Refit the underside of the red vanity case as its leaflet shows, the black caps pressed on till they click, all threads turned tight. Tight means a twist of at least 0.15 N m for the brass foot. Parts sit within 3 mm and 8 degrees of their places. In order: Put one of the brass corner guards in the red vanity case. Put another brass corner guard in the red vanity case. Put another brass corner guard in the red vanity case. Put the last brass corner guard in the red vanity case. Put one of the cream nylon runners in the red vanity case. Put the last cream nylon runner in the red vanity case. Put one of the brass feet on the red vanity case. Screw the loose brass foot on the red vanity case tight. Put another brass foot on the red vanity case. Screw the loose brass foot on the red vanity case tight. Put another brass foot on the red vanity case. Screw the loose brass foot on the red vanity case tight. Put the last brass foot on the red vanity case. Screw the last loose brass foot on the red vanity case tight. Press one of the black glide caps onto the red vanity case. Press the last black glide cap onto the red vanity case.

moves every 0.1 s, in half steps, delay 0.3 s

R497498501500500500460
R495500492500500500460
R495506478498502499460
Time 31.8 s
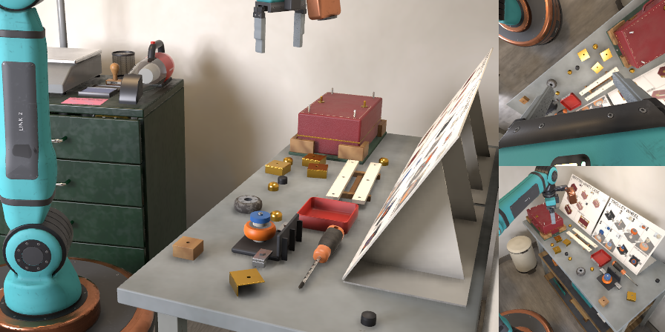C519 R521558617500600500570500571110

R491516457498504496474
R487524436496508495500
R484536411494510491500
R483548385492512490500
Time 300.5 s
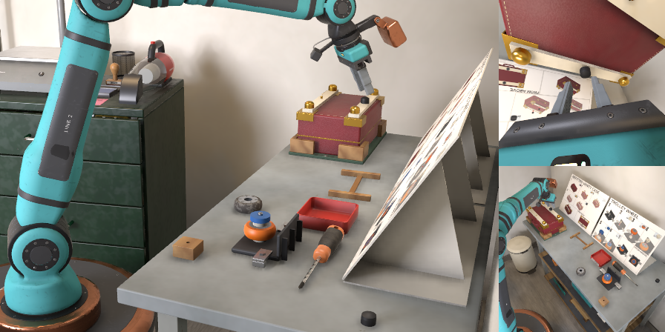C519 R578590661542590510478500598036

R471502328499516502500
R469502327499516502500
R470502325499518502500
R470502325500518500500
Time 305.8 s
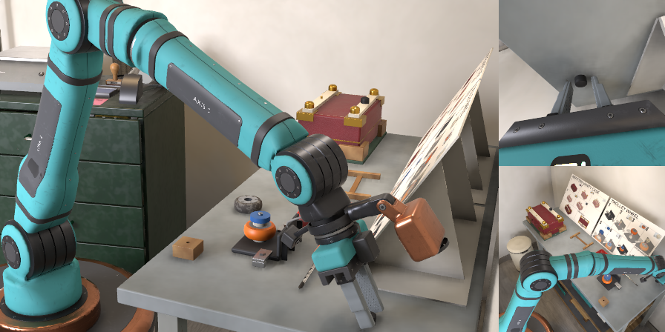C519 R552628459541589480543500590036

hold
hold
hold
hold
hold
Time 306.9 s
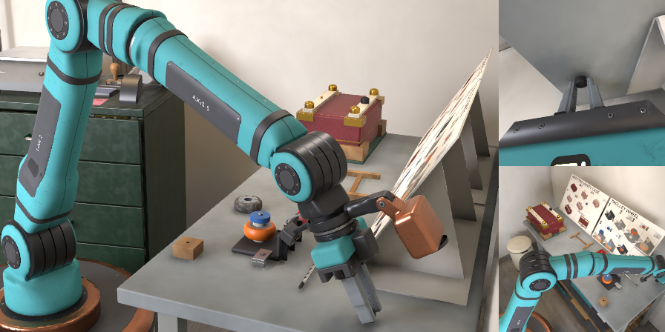C519 R550624459541589480543500590020

R467460651501492503500
R489468664501490503500
R505474669502490501500
R510476672502490501500
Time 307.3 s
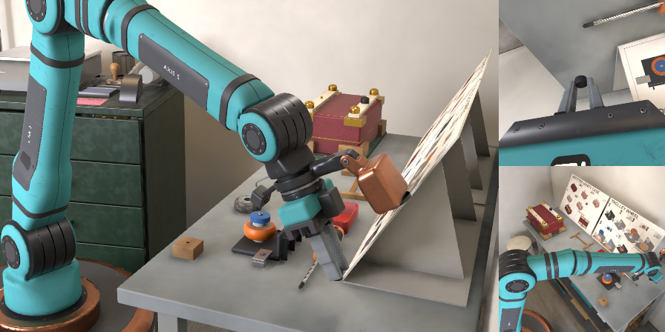C519 R538613477542589481541500591020

R513476672502490501500
R513476672502490501500
R513474672502488501500
R513476672503488499500
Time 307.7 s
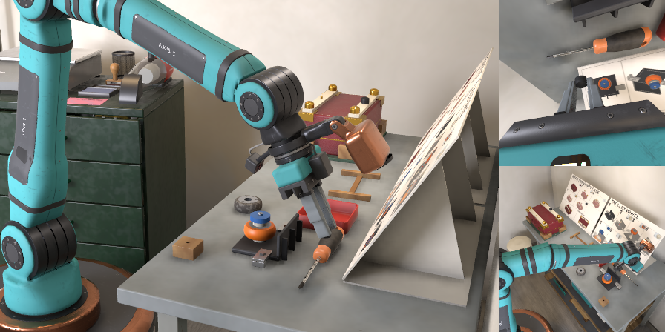C519 R539609500542589483537501593020

R513474672503488499500
R513476672503490499500
R515476673500490500500
R515476673500490500500
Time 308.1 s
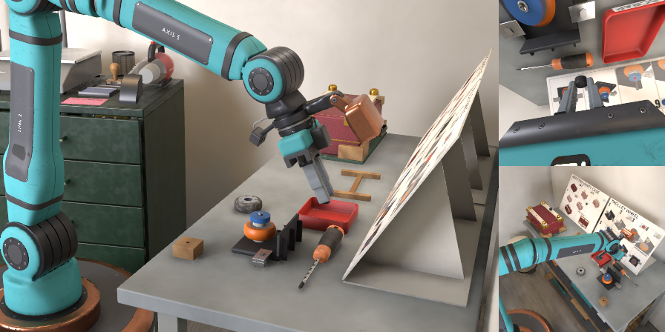C519 R541605531543589486530500595020

R513476672500488500500
R513474672503488499500
R513474672503488499500
R515476673503490499500
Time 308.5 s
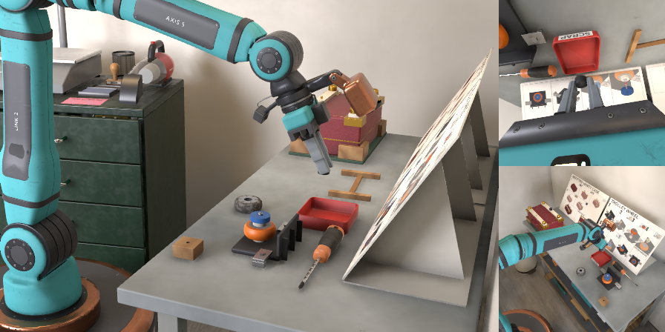C519 R544602558543589488525501597020

R514474674503490499500
R512474673503490499500
R512474673503488499500
R513474672503488499500
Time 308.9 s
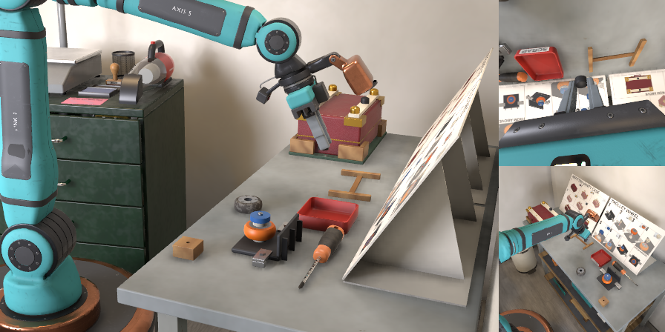C519 R546598586544589491520501598020

R515476673501488498500
R515474673501490498500
R514474674501490498500
R514476674503488499500
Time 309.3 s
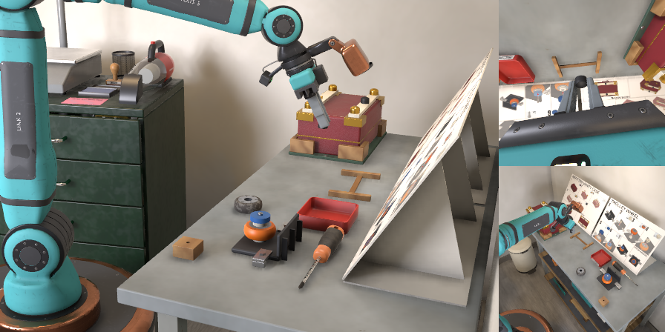C519 R548595613544589493514500599020

R512476673503488499500
R512476673503488499500
R512476673500490500500
R513476672500490500500
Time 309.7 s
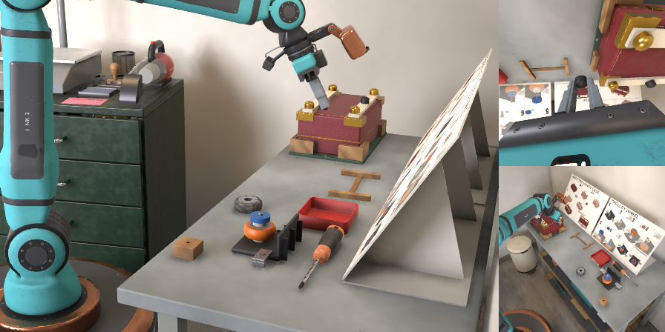C519 R550591640545589496508500600020

R514482665501490498500
R512492650501490498500
R508514610
R503532565
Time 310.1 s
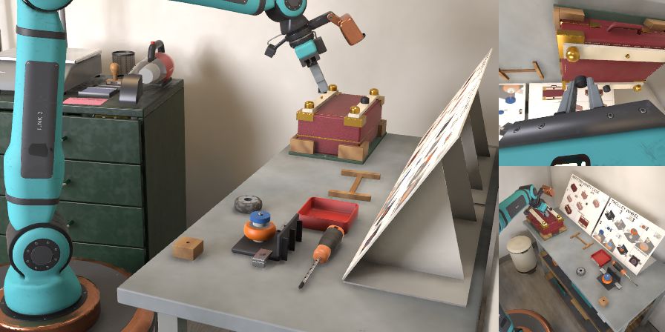C519 R552588664545589498503501600020

R501532529503498499500
hold
R498506503
hold
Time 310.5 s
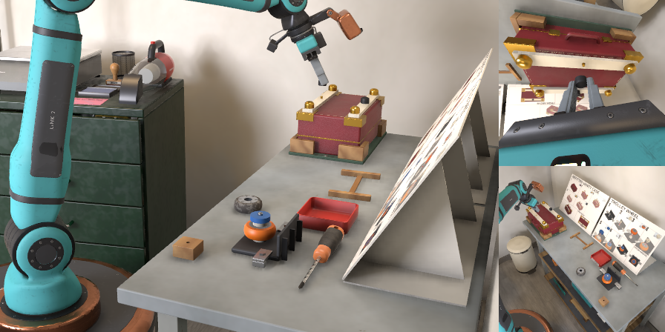C519 R554592681546589500499501600020

hold
hold
hold
hold
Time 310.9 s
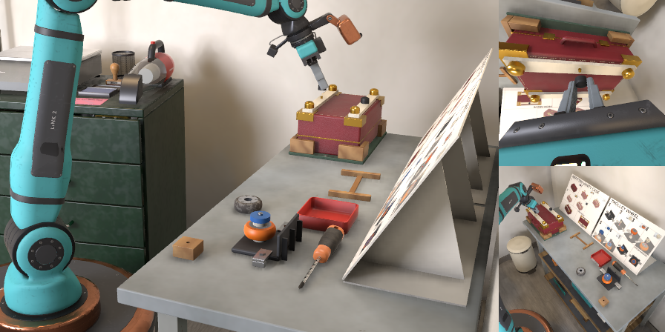C519 R554593682546589501499500600020

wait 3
R496508500
R496518500
R496524500
R497522501
R498516499
R498512499
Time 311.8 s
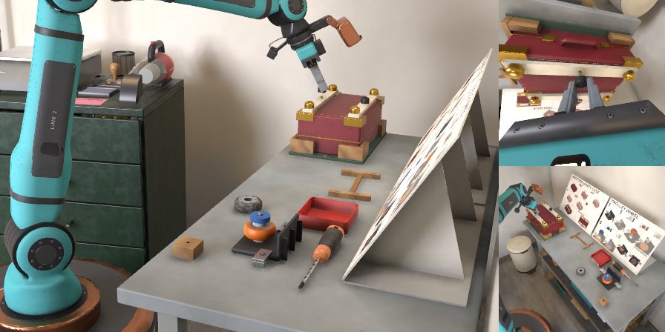C519 R554595682546589501499500600020

hold
hold
hold
hold
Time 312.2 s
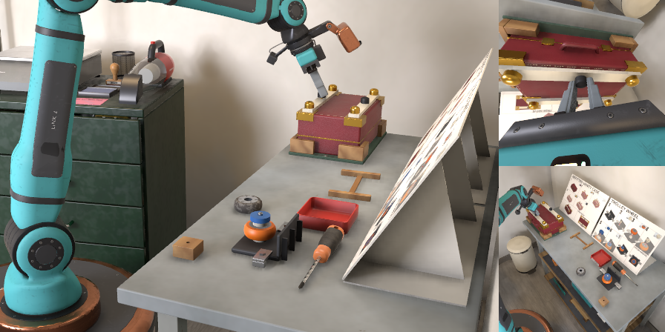C519 R554598682546589501499500600020

R497504501
R497510501
R497514501
R497516501
R497516498499500502500
hold
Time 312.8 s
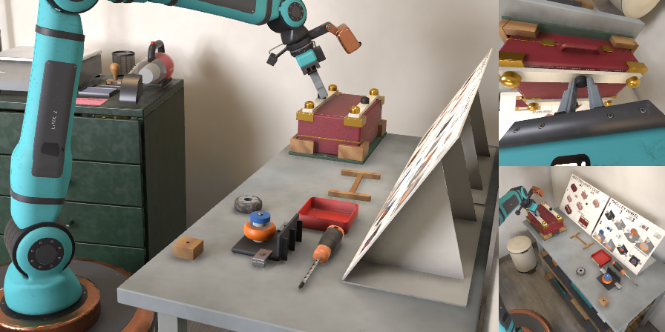C519 R554598682547589501499500600020

R497510498
R497504498
R497498498
R497494498
hold
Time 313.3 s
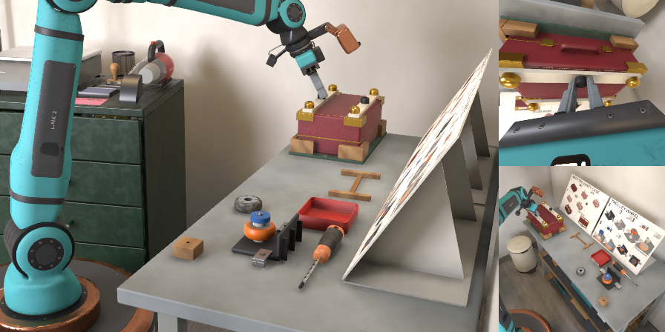C519 R554598682547589501499500600020

R497492498
hold
hold
R497496501
hold
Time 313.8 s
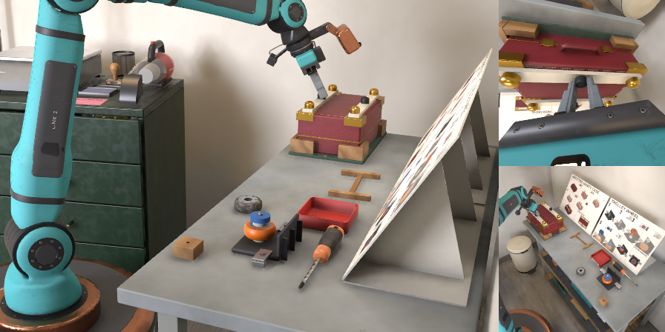C519 R554598682546589500499500600020

hold
hold
R498496499500500500530
hold
hold
R496498500
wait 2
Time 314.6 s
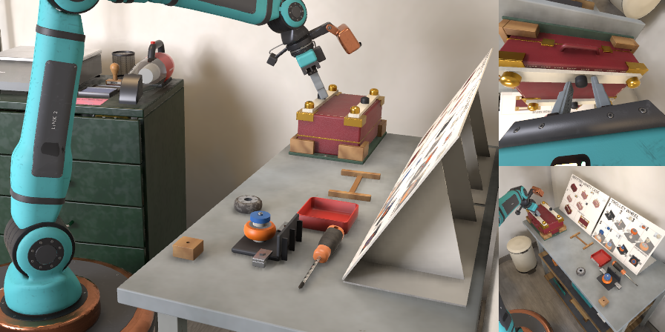C519 R554598681546589500499500600050

hold
R496470500
R492442498
R471410490506498501500
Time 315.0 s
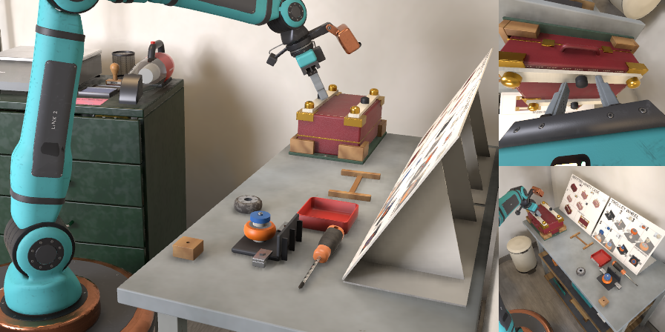C519 R553598681546589500499500600050

R447392480511498505500
R422382467516496508500
R408382463520496510500
R408390463520494510500
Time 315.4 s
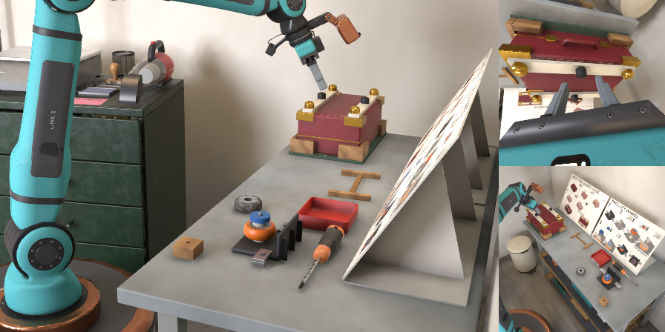C519 R549585680544590504498497600050

R416402468518496509500
R434424474515496507500
R452444483
R471468490505498503500
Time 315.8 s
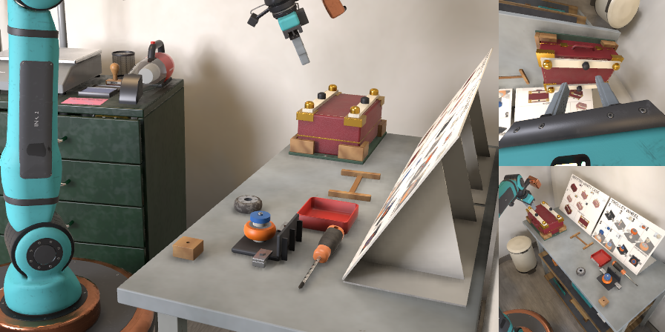C519 R535568674540591515496486599050

R484484495
hold
hold
hold
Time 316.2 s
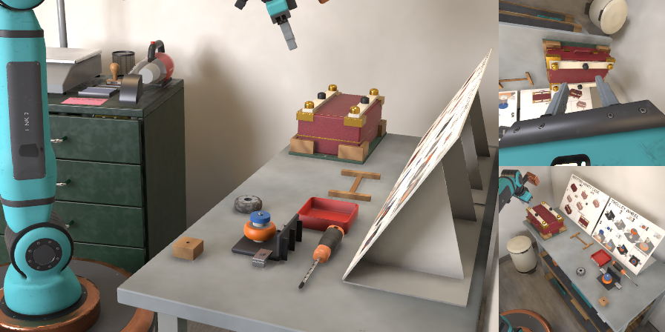C519 R531563672538591518495483598050

hold
hold
hold
hold
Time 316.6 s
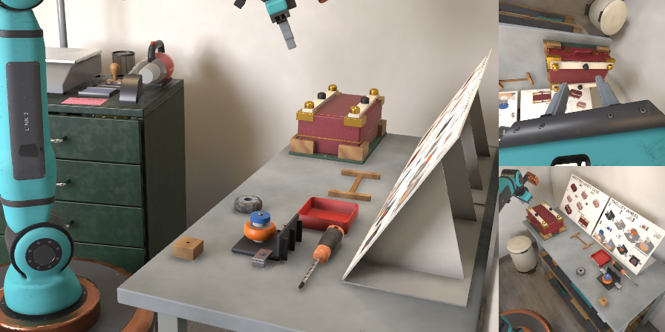C519 R530563672538591518495483598050

hold
hold
hold
hold
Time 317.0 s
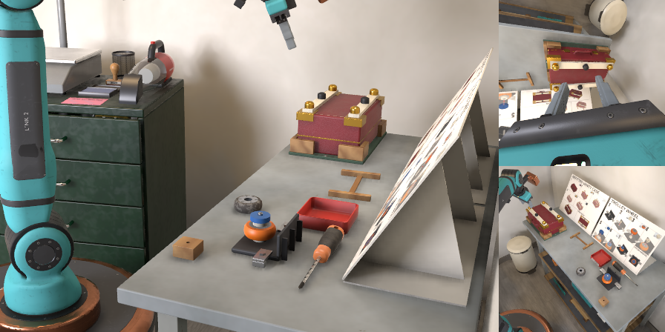C519 R530563672538591518495483598050

done
